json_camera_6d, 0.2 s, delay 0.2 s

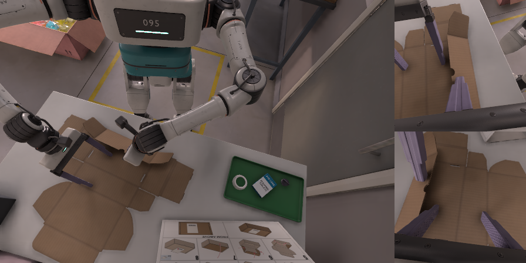R -355 132 697, 36 55 75, -39 82 -41, 110. L -241 65 711, -49 19 85, 39 -83 41, 0. Base. Camera 1548, 12 -40 -91
{"right": {"position": [-0.355, 0.132, 0.697], "rotation": [0.846, 0.141, -0.514, -0.388, 0.823, -0.415], "gripper": 0.110}, "left": {"position": [-0.241, 0.065, 0.711], "rotation": [-0.777, -0.532, -0.336, 0.389, -0.826, 0.407], "gripper": 0.000}, "base": [0.000, 0.000, 0.000]}

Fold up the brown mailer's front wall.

{"right": {"position": [-0.357, 0.140, 0.717], "rotation": [0.854, 0.149, -0.498, -0.385, 0.826, -0.413], "gripper": 0.110}, "left": {"position": [-0.246, 0.082, 0.729], "rotation": [-0.782, -0.528, -0.332, 0.383, -0.826, 0.413], "gripper": 0.000}, "base": [0.000, 0.000, 0.000]}
